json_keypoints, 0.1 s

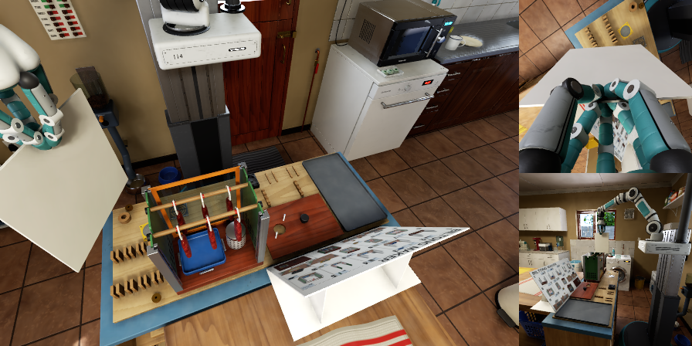R 589 -281 513, -1 2 -100, -12 99 2, 4, tips 0 -14 145, 11 -7 145, 5 5 149, -5 8 147, -5 -2 150. Base. Camera 940 -98 757, -60 25 -76, 35 94 4
{"arm": {"points": [590.4, -283.7, 633.2, 590.9, -292.8, 512.9, 587.9, -268.9, 513.5], "thumb": [0.0, -14.0, 145.2], "index": [11.2, -7.1, 145.4], "middle": [4.7, 4.8, 148.6], "ring": [-4.7, 8.1, 147.4], "little": [-5.1, -1.5, 149.7]}, "base": [0.0, 0.0, 0.000]}

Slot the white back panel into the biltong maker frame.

{"arm": {"points": [605.6, -244.5, 665.3, 602.3, -266.4, 544.9, 607.3, -218.6, 545.7], "thumb": [0.0, 8.3, 129.9], "index": [-15.8, 10.9, 121.4], "middle": [-18.3, -25.3, 116.6], "ring": [15.7, -22.2, 115.7], "little": [34.9, 8.5, 115.7]}}
